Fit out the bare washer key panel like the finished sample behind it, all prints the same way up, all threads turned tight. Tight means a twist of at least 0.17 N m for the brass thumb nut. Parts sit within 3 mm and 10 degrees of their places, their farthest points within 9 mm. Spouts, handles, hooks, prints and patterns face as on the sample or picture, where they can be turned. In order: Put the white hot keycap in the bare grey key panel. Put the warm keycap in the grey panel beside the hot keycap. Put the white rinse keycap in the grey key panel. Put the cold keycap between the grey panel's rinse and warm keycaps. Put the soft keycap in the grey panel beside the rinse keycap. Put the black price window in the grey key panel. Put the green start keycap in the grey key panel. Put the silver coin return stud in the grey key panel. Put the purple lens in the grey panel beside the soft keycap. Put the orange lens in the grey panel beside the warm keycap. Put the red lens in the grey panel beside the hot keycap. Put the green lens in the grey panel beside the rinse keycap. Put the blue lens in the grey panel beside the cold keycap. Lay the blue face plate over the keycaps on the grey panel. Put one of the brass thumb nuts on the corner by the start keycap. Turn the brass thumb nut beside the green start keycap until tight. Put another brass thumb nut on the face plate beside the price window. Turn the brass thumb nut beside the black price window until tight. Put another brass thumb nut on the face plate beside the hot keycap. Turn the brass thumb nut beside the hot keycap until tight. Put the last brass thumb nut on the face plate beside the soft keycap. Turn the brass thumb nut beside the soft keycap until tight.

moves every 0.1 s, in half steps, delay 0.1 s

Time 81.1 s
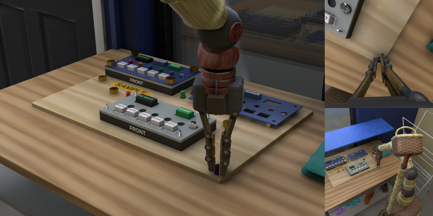C525 R524638480500600500598500482009e466503421

R499476498
R499458498
R497446505
R483448536502500499500
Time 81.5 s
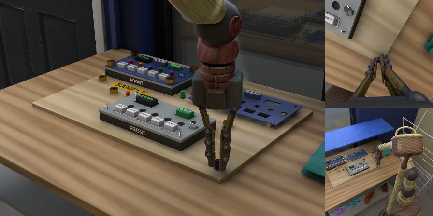C525 R524634480500600500598500482009e464501420

R469462569505500496500
R458478592506500495500
R457488600506500495500
R456494599506500495500
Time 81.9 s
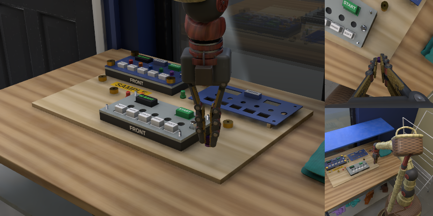C525 R517626495503600503598497482009e460501424

R456496599509500495500
R458498595509500495500
R461498586509500495500
R471502562
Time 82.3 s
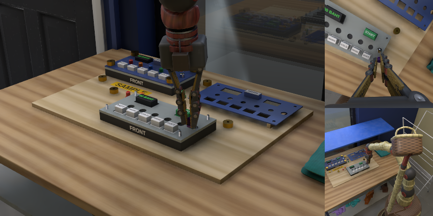C525 R509626515507600507598494481009e457504433

R483504536
R495502512503500500500
hold
hold
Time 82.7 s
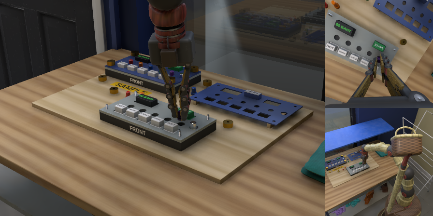C525 R506627522508599509598494481009e456505436

hold
hold
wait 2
R502498496
hold
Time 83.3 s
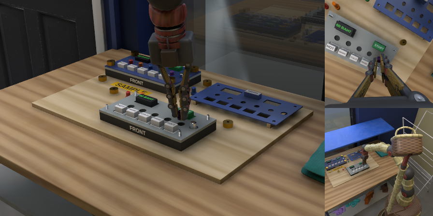C525 R506627522508599509598494481009e456505436

hold
hold
R497504497
R497512497
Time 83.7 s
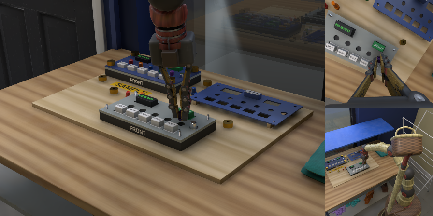C525 R506627522508599509598494481009e457505436

R497514497
R499510498
R497504497
R496500493
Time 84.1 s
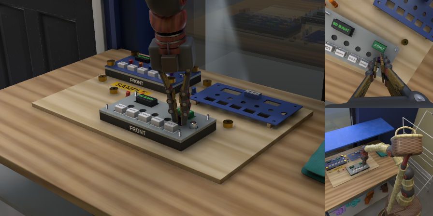C525 R506630522508599509598494481009e457506437

R498498494497500503500
R500498497494500505500
R503502500489500509500
R503504500489500509500
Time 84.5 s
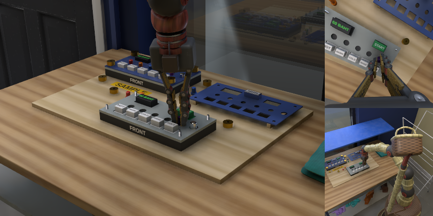C525 R506631521505600505598496481009e459508439

hold
hold
hold
hold
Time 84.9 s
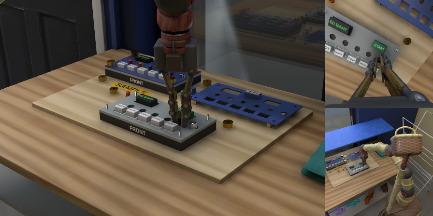C525 R506631522502600502598498482009e460509440

hold
R500498500500500500506
hold
hold
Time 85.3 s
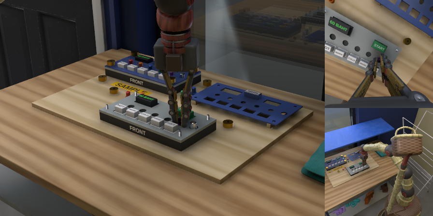C525 R506631522502600502598498482009e460510441

hold
hold
hold
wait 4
R499492496
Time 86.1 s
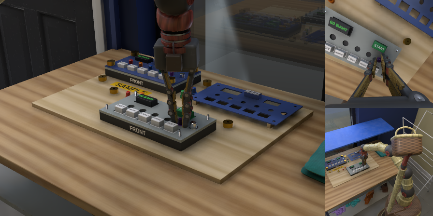C525 R506631522502600502598498482015e460509441

R499482496
R497468500500496500500
R492452509500486497500
R481450533500460494510
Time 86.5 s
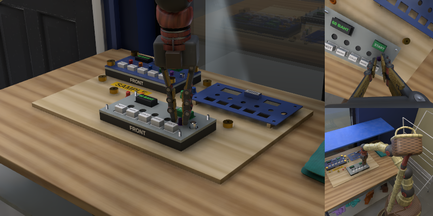C525 R506628522502600502599498483015e459508439

R466462564499426490500
R453482586495400488500
R449494594493390485500
R451494596493390485500
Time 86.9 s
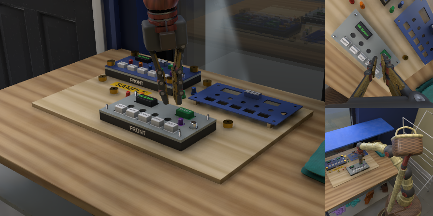C525 R498622535508600503593492536015e454511447

R451494593491390484500
R449494591491390484500
R448498593488390484500
R452502594486390483500
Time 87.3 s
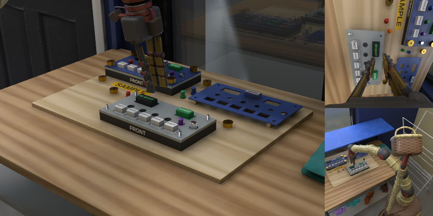C525 R488622555516599505540489591025e448518458

R454508593481390482500
R465522578484410485500
R484538548491444489500
R501544520499474496500
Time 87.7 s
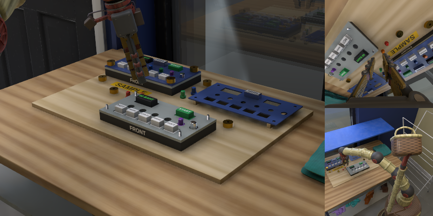C525 R480625573522597506473500596025e444529469

R507532505502490499500
R504516499
hold
hold
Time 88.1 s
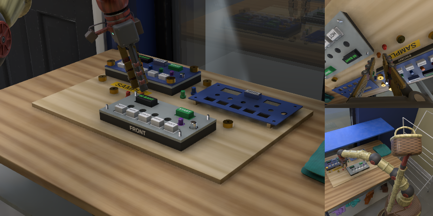C525 R481632575523597508466500594025e445531471

hold
hold
R505506496
R506516498500502500500
R507520499
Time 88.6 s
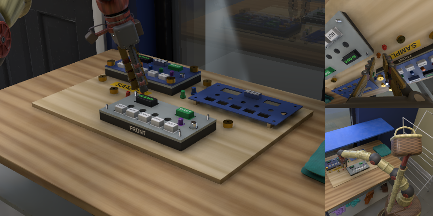C525 R481633574523597508467500594025e445532471

R506514500500500500483
hold
hold
hold
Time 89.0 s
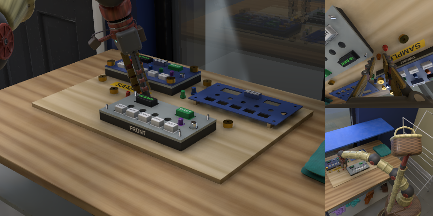C525 R482636575523597508467500594024e446533472

hold
hold
R500498497
hold
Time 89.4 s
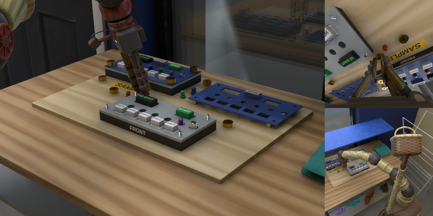C525 R482636575523597508467500594011e446533472

R499496496500500500496
R497490497
R495480497
R490462495
R488448489501502502500
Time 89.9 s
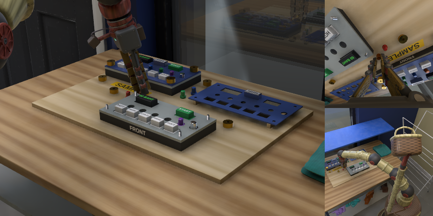C525 R482633575523597508467500594011e445532471

R491442474500514503500
R495446457497526505500
R502462432492544507500
R509478413490560506500
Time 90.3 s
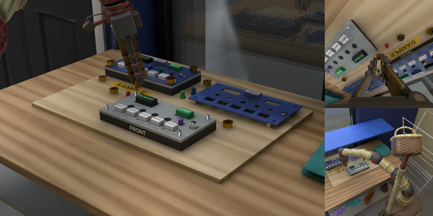C525 R480624567521598503483501599011e445525466

R513492402488568505500
R516496402487570503500
R514498409487566500500
R514504419489558499500
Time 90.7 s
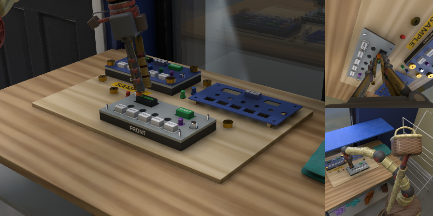C525 R483623548516598486529509595011e447520461

R510510447493536498500
R505514472
hold
hold
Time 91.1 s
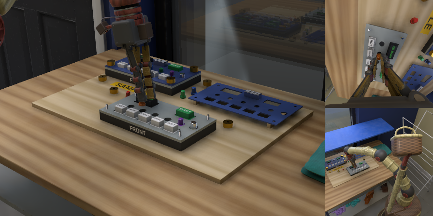C525 R485625542514597481544511589011e449520460

hold
R500496497
hold
R500502497
R500510494
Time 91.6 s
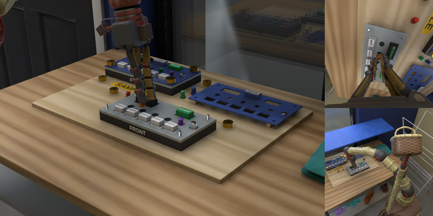C525 R485626542514597481544511589011e449520460

R500514494
R500512494
R502506499
R503500500
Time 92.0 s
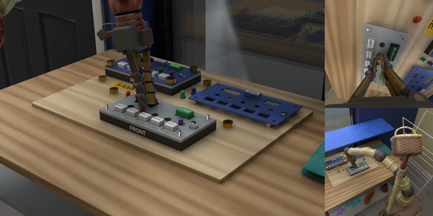C525 R485629541514597481544511589011e449521461

R503502500502500499500
R502502499505500496500
R498504494509500492500
R496506493511500491500
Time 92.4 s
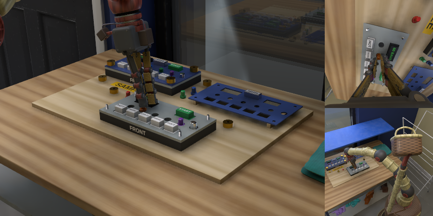C525 R485629541517597483544508589011e448520460

R496508493508500493500
R498508494503500497500
hold
hold
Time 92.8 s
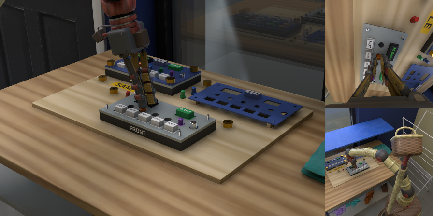C525 R485629541520597487544503590011e447518458

R502498496495500504500
R503490497492500507500
R502484499489500509500
R497480497491500508500
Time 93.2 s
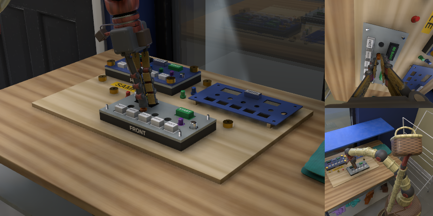C525 R485628541517597484544507589011e448519459

R496484495
hold
hold
R500496497
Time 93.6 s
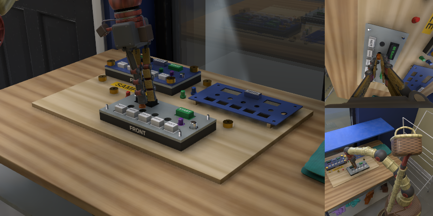C525 R485626541514597481544511589011e449520460

hold
R500498497
R499506498498500501500
R499510498
R500510497
R502504499
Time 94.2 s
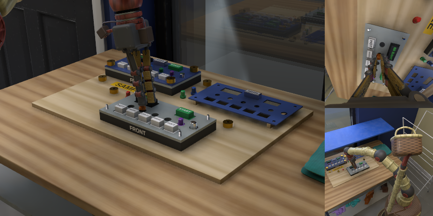C525 R485628541513597480544513589011e449521461

R503500500
R503500500503500497500
R502502499506500495500
R498504494509500492500
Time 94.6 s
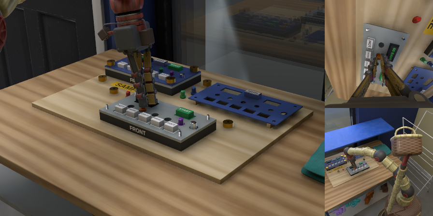C525 R485629542514597481544511589011e449521461

R496506493511500491500
R496508493509500492500
hold
hold
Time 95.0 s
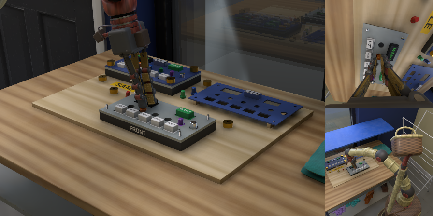C525 R485629541520597487544502590011e447518458

hold
R502498499495500504500
R503490500492500507500
R502482499489500509500
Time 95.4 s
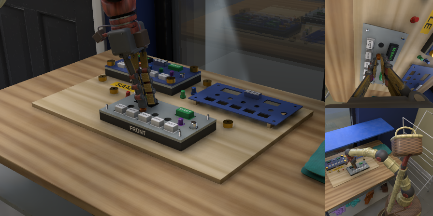C525 R485629541518597485544506590011e448519459

R499478496491500508500
hold
R498492494
hold
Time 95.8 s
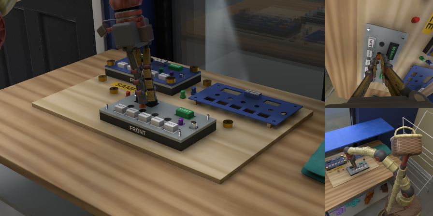C525 R485626541514597480544512589011e449520461

hold
hold
R488496508502506499500
R474496519503514497500
R450498540505528493500
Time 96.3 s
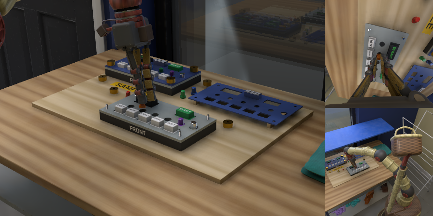C525 R484626542514597480546512588011e448521462

R431498557506538492500
R416500568506546492500
R414502569508548491500
R425510560508544491500
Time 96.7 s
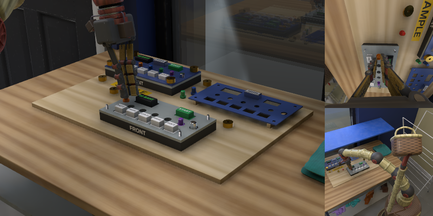C525 R470627554514597480569506572011e441529470

R441520545508536493500
R469524522506522498500
R490522504503508500500
hold
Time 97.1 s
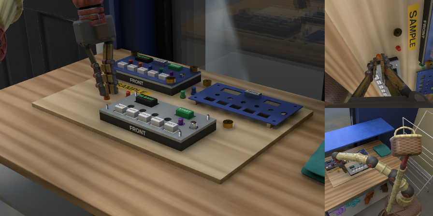C525 R460631563514597480583500556011e438536475

R503500495
hold
hold
hold
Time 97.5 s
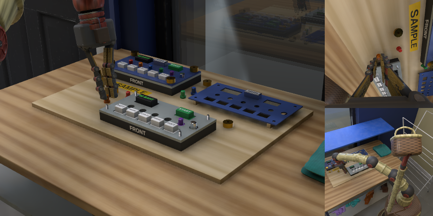C525 R460632562513597480583500556011e438536475

R497504497
R497512497
R499516496
R500512497
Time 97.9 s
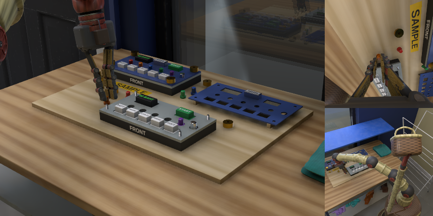C525 R460634562513597480583500557011e438537476

R500508497
R500504497
hold
hold
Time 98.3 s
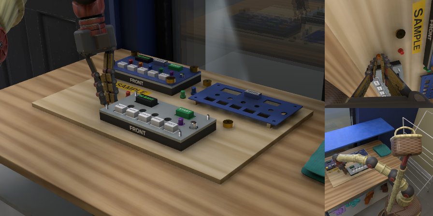C525 R460636562513597480583500557011e438537476

R500500497500500500510
R500500497500500500507
hold
hold
hold
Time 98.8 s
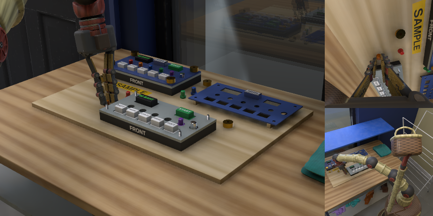C525 R460637562513597480583500557018e438538476

hold
R497490497
R496484498
R496476501505500503500
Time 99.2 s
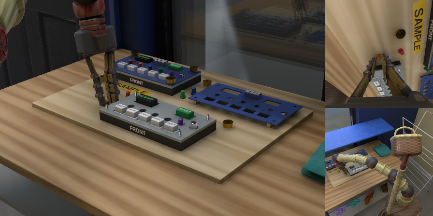C525 R460636562513597480582500557018e438537476

R497470503515500508500
R499474498523500514506
R499484496526500517500
R499496496522500516500
